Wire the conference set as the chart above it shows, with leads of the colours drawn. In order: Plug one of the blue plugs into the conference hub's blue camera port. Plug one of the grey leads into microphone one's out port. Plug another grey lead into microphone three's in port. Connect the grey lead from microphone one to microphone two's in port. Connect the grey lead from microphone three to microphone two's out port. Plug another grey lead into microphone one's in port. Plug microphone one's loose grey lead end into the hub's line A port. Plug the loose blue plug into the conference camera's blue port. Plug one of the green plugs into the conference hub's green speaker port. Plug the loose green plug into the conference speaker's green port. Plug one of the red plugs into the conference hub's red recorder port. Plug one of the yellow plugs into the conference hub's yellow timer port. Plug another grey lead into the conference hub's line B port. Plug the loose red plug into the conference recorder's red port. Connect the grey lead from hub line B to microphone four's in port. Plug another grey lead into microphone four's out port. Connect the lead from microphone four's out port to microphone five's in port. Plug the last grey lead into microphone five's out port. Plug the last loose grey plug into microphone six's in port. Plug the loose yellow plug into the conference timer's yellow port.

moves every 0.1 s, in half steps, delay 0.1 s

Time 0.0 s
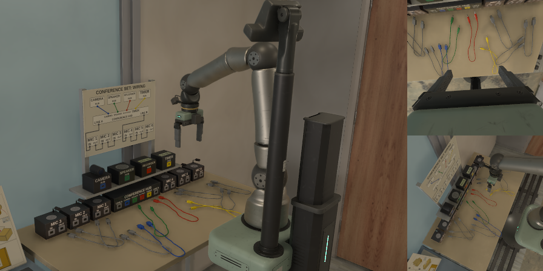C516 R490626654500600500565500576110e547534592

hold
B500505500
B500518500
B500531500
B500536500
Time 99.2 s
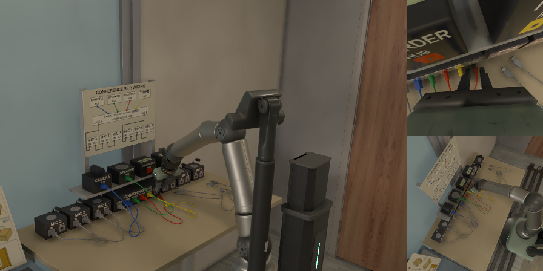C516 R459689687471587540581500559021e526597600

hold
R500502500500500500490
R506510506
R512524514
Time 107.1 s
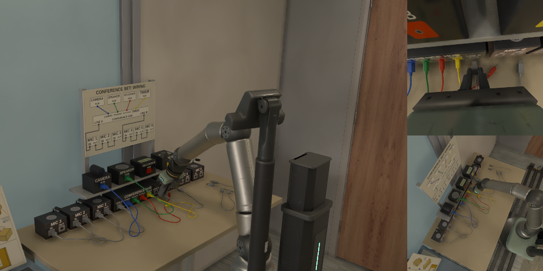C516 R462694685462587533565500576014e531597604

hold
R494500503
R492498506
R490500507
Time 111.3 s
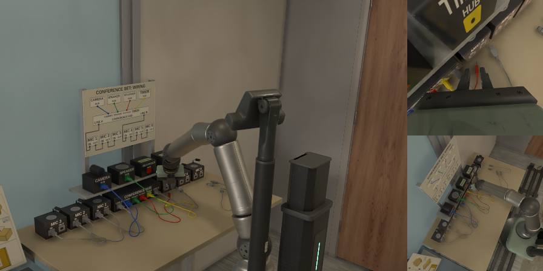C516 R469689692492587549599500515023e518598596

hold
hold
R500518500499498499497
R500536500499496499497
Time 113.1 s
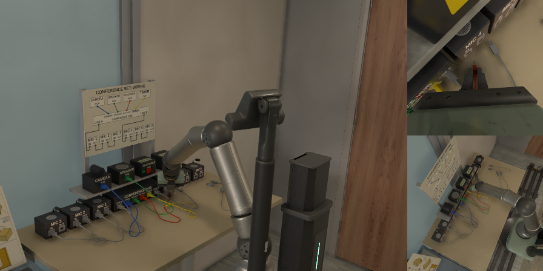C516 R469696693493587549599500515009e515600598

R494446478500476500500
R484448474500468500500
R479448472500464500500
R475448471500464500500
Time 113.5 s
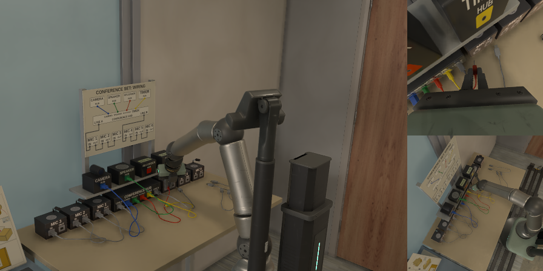C516 R467685688483587547594500535009e524595594

R474450470500464500500
R474450470499464501500
R474450470497464500500
R474452472500464500500
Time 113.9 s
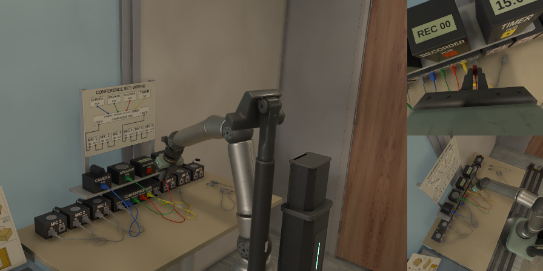C516 R461674681470587540580500559009e531593590

R470462480500468500500
R467472491500476500500
R477486498500486500500
hold
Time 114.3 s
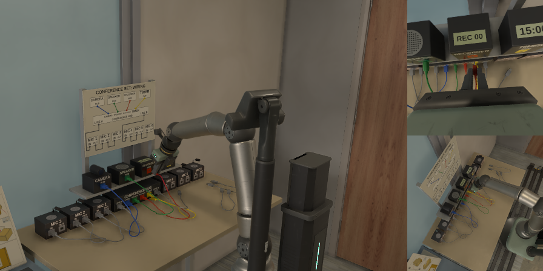C516 R455666677463587533566500575009e532593590

hold
R500500500
hold
hold
R496500504
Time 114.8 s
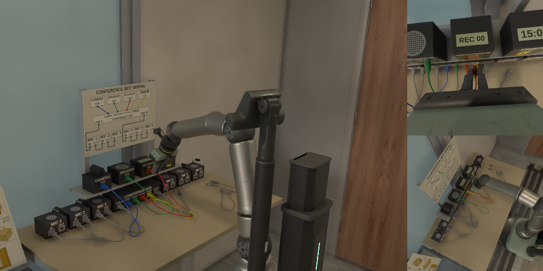C516 R455666677462587532565500576009e532593590

R492500506
R490500507
R489500509
R488500510
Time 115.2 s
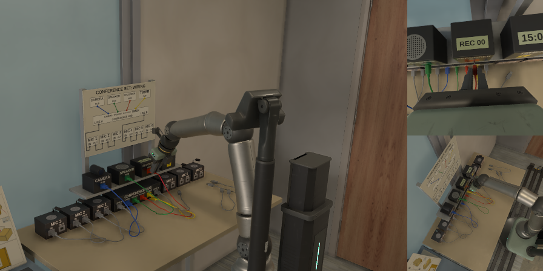C516 R453666679462587532565500576009e531593592

R485500513501500501500
R479502516504500504500
R476502519504500507500
R474502522504500507500
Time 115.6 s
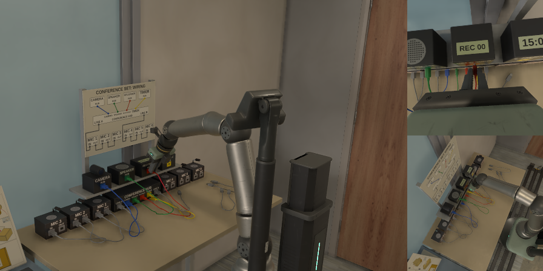C516 R451666680462587532565500576009e529594594

R475502520507500507500
hold
R474502522
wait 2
R488500510504500504500
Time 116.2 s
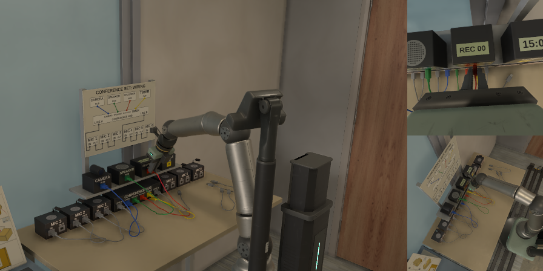C516 R451666681463587532565500576009e528594594

R500500500501500501500
R503500497
hold
hold
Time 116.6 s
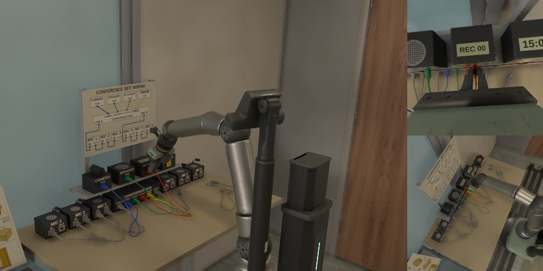C516 R451666681462587533565500576009e529594594

R500500500
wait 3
R500500500500500500516
hold
hold
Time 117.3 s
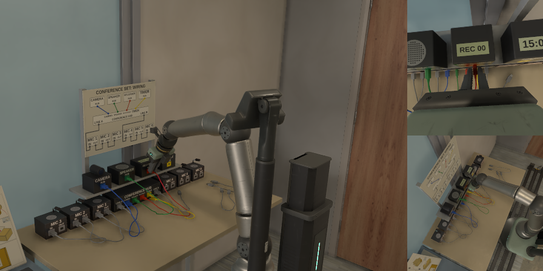C516 R451666681462587532565500576025e529594594

hold
R504490498500502500500
R513466498500506500500
R527448506500514500500
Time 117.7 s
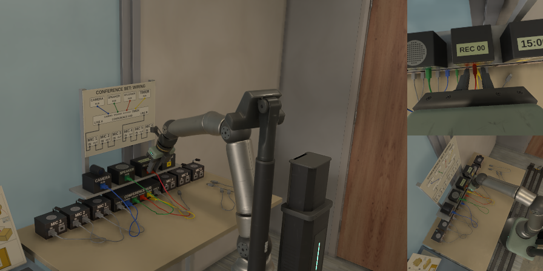C516 R452664680463587533566500575025e530594593

R549450530500522500500
R568464551500526500500
R579484559500530500500
R582504559500530500500
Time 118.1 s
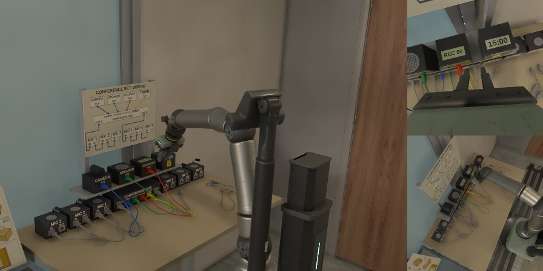C516 R464654688469587539578500563025e533593591

R576524556500530500500
R562550545500530500500
R533578523500530500500
R512596508500530500500
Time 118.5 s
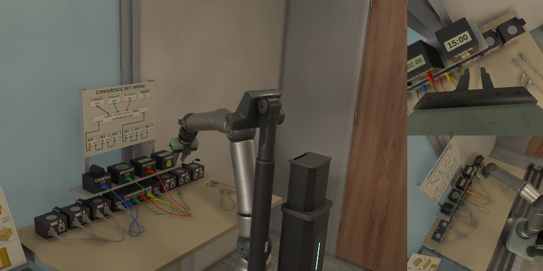C516 R479662699478587545590501543025e533593593

R501602501501528499500
R503596500501526499500
R501582499500522500500
R500558500500514500500
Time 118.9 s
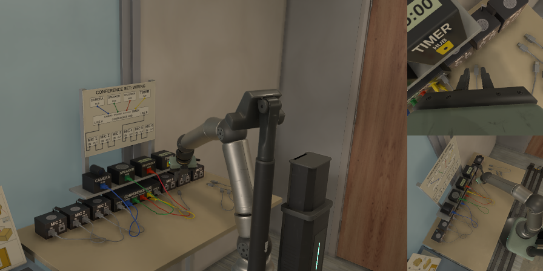C516 R480684699489587549597500523025e527596597

R500528500500506500500
hold
hold
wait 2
R501518501500498500500
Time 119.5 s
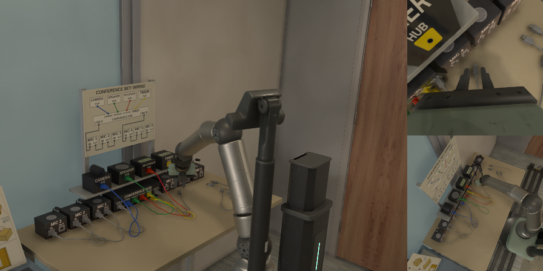C516 R480689699491587549598500519025e523597599

R501538501
R500540500
R500530500
R500516500
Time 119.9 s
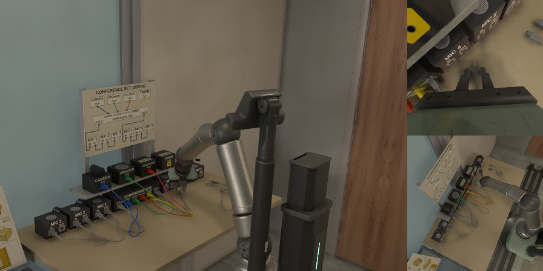C516 R480696699490587549598500519025e521598601

hold
R500500500
hold
R500500500500500500475
hold
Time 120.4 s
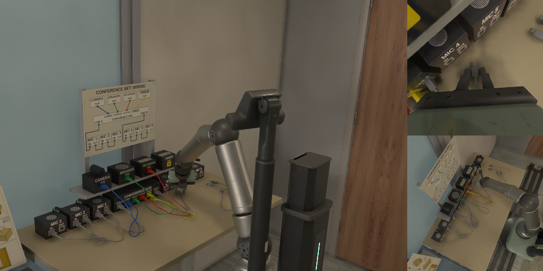C516 R480698699490587549598500519025e520599602

hold
hold
R500498500500498500500
R501486496500492500500
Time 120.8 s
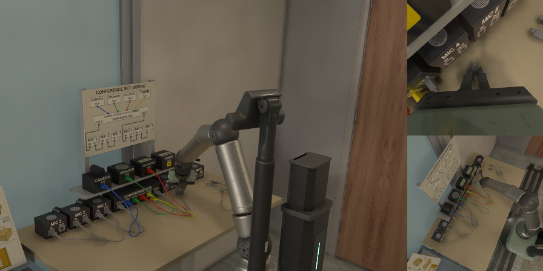C516 R480698699490587549598500520014e520599602

R501476493500486500500
R498476490500478500500
R496484490500470500500
R491488492500466500500
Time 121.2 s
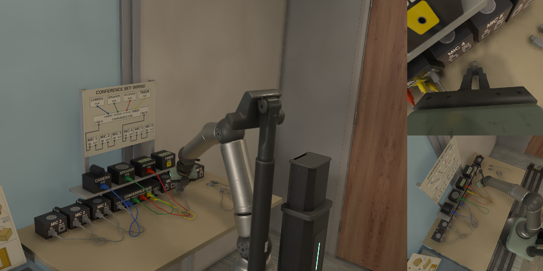C516 R480693697484587547595500533014e525597601

R486492492500466500500
R483496492500466500500
R481498493500466500500
R482502499499468501500
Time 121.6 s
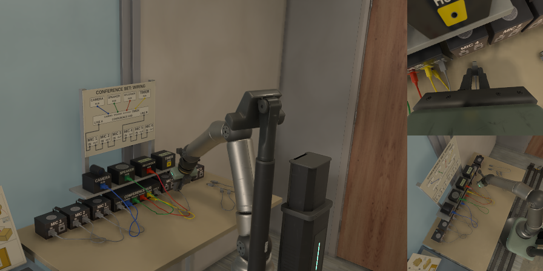C516 R477692696472587541583500556014e531596602

R482504505499468501500
R480508509500472500500
R482508510500478500500
R489506506500486500500
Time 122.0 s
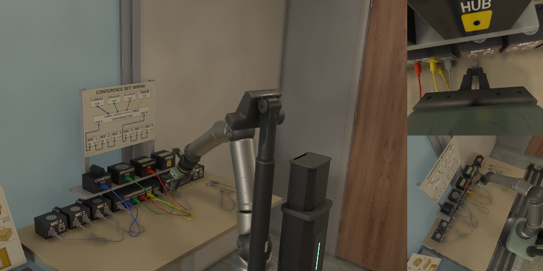C516 R472693697464587534568500573014e535598608

hold
hold
hold
R497500503
R492500506
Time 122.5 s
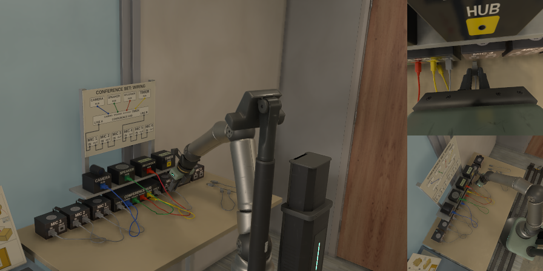C516 R472693698462587532565500576014e535599611

R489500509
R489500509
R489500509
R486500512501500501500
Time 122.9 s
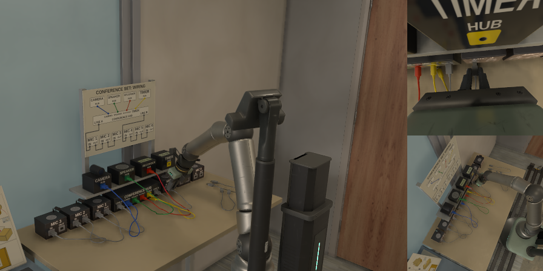C516 R469693699462587532565500576014e534600612

R481500515504500504500
R478502518506500506500
R474502519
R472502521507500507500
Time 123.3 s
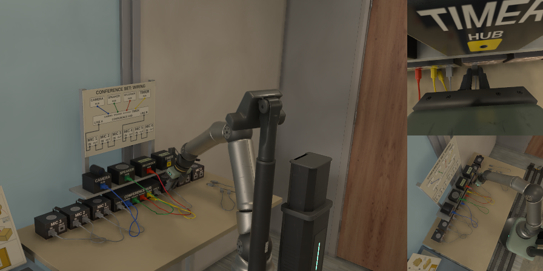C516 R468693701462587532565501576014e533601614

R475502518
hold
hold
R489500509503500503500
R500500500501500499500
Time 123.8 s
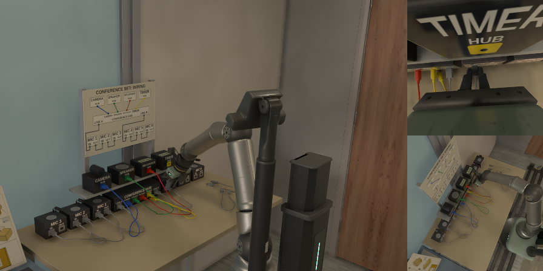C516 R468693701462587532565500576014e532601614

R503500497
hold
hold
R500500500
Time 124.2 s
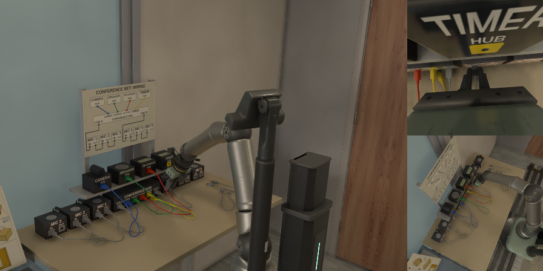C516 R468693701462587533565499576014e533601613

hold
hold
hold
R500500500500500500512
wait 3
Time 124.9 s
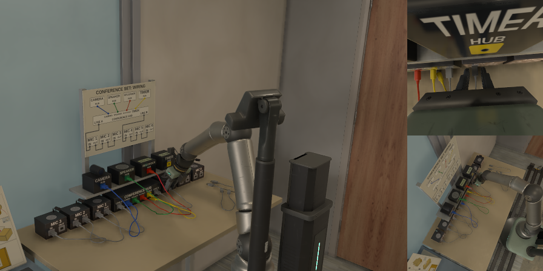C516 R468693701462587533565499576026e533601613

R511496494500504500500
R534490482500510500500
R556484479500518500500
R571488493500528500500
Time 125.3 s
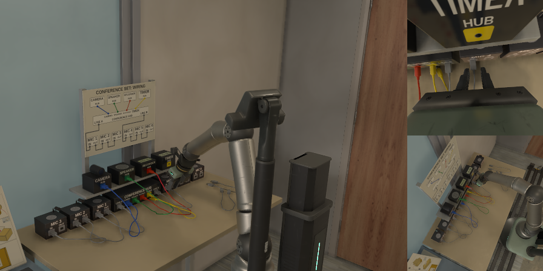C516 R473692698464587535569500572026e534599610

R581492508500534500500
R582496518497536500500
R581498522500536500500
R580500523500536500500
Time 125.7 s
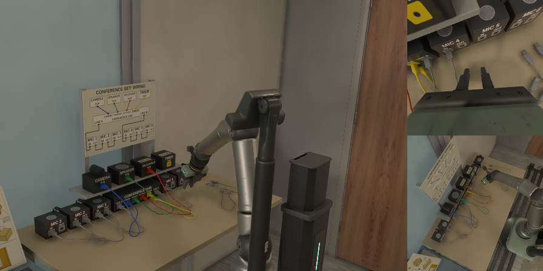C516 R491690700474587542585500552026e537595603

R583498523500536500500
R583498523499536499500
R581498522499536499500
R581498522501536499500
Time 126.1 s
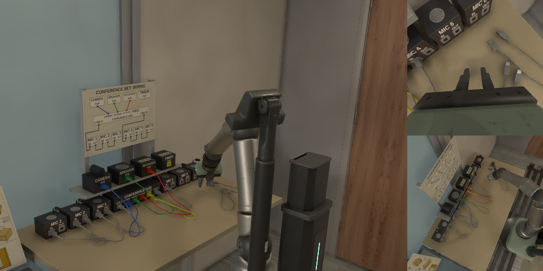C516 R509690705487587548597500526026e538595601

R580498521501534499500
R573498519500528500500
R557498516500520500500
R528498508500510500500
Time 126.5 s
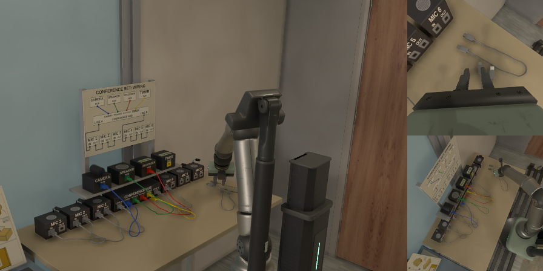C516 R526690709498587550600500503026e538595601

R506500503
hold
R500500500
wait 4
R499518504500504500497
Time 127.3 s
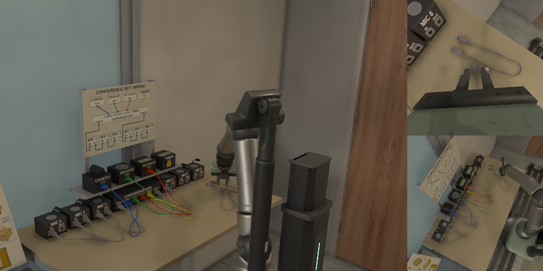C516 R528689710500587550600500501026e538595602

R500534506500506500500
R499538504
R499528501
R500516500
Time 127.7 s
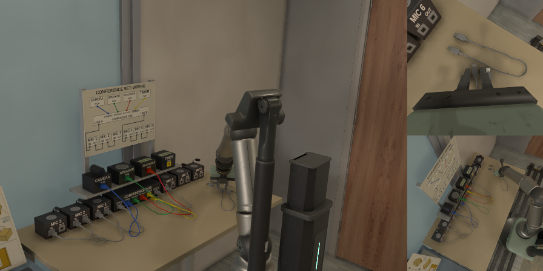C516 R528696711501587550600500498023e536596605

R501506499
hold
hold
R499500501500500500477
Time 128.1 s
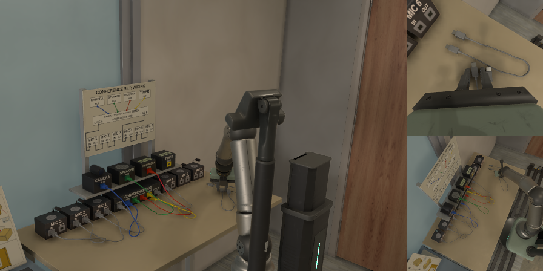C516 R528697711501587550600500498023e536597606

hold
R500500500
hold
R499496499
R490480493500492500500
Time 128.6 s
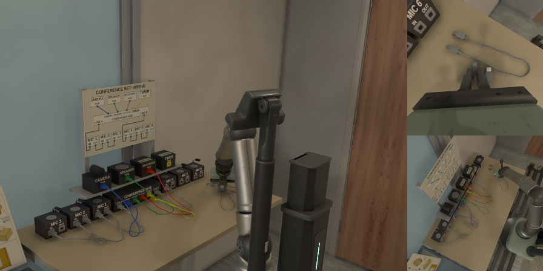C516 R528697711501587550600500498014e535597606

R478464488500482500500
R457470487500474500500
R436488486500468500500
R426498488500464500500
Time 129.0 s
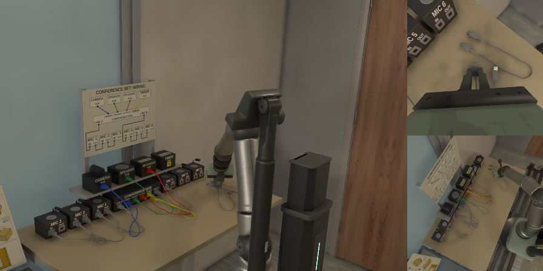C516 R520692708493587549599500513014e538595602

R426498488500462500500
R426500488500462500500
R428500486500464500500
R429500488500464500500
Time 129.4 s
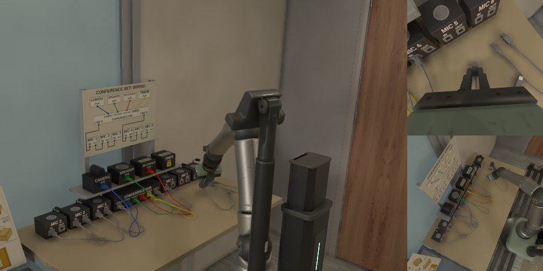C516 R504691706480587546591499541014e539595603

R426500488500462500500
R426500491499462501500
R428502492499464501500
R435506504501470501500
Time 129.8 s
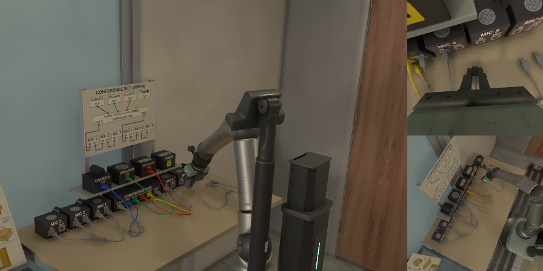C516 R487691703468587538576500565014e539597608

R445510514501476501500
R469508512500486500500
hold
hold
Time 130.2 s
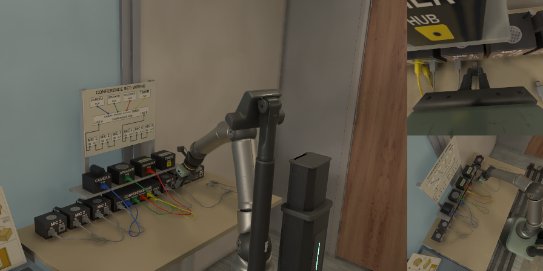C516 R478693705463587533565500576014e537601615

hold
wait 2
R497500503
R492500506
R490500507
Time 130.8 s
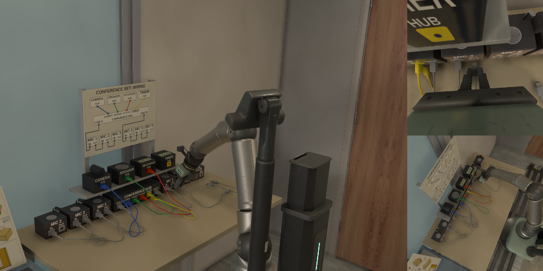C516 R478693706463587533565500576014e537601615

R489500509
R488500510
R486500512501500501500
R481500515503500506500
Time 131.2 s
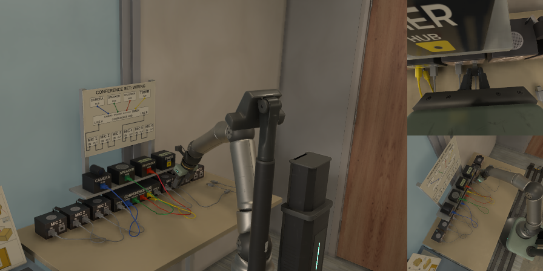C516 R475693707463587532565500576014e535602617

R478500518504500507500
R475500518507500507500
R472500521
R476500516
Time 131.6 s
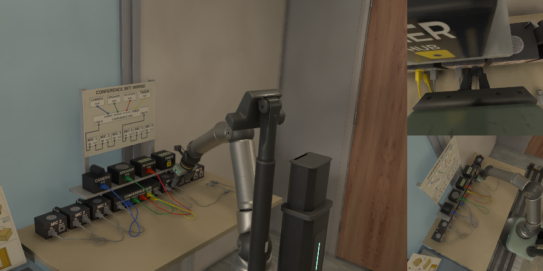C516 R474693709462586533565500576014e535603618

hold
hold
R489500506503500503500
R500498500500500500500
R501498499
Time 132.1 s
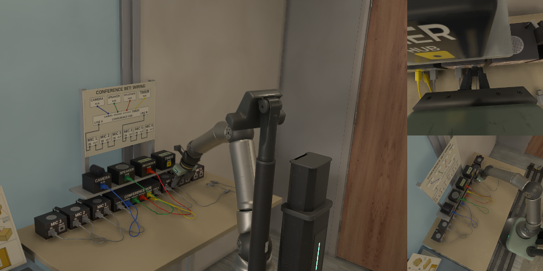C516 R474693709462587532565500576014e535603618

hold
hold
R500498497500500500511
hold
hold
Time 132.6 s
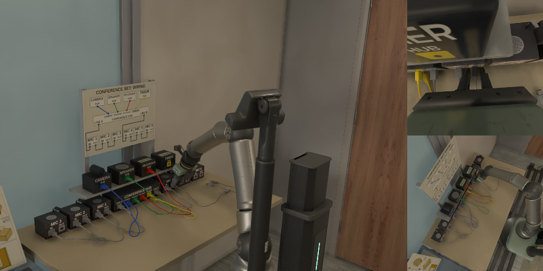C516 R474693708462587532565500576025e535603618

hold
R510498496500504500500
R525492485500510500500
R536488479500518500500
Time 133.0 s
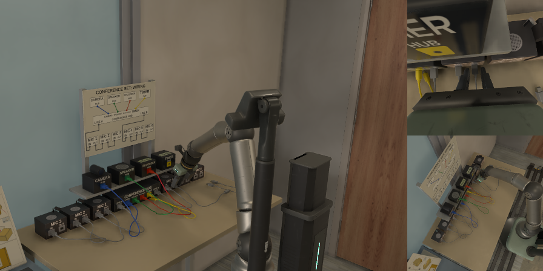C516 R476692708463587533567500574025e535602617

R541490483500528500500
R541494492500534500500
R542496496500536500500
R544496500500536500500
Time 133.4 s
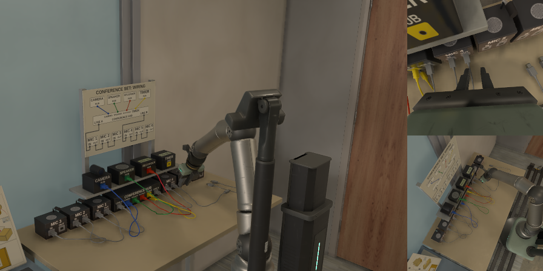C516 R485690704471586541582500558025e535598609

R544498503499534499500
R545500505499534499500
R545500505500534500500
R545498505500534500500
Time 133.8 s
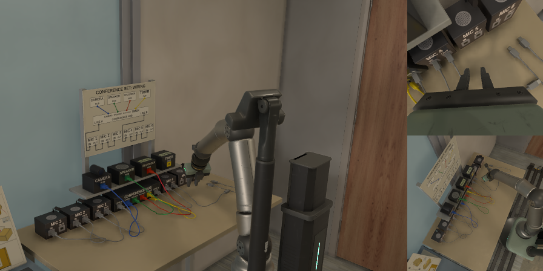C516 R495690705483587547594500534025e533596604

R544498503501536499500
R543500505501536499500
R543500505500534500500
R545500505500534500500
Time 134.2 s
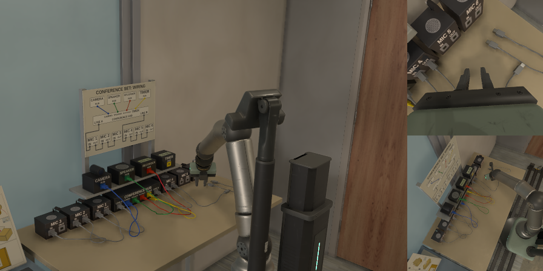C516 R504690706496586550600500508025e531596601

R545498502500534500500
R544500503499536499500
R544500503499536499500
R544500503500534500500
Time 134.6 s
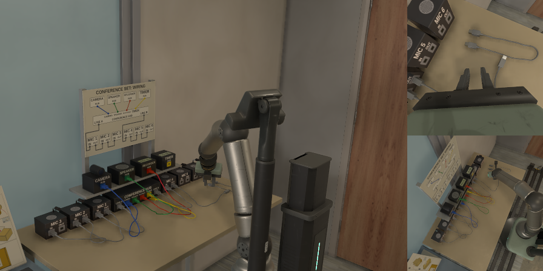C516 R515690706510587549598500481025e528596600

R545498505500534500500
R544500503500534500500
R544500503500534500500
R544498503500532500500
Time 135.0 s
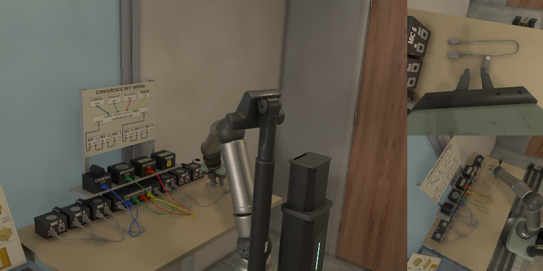C516 R525690707522587545590500456025e525597601

R544500503500528500500
R534500502500518500500
R516500501
hold
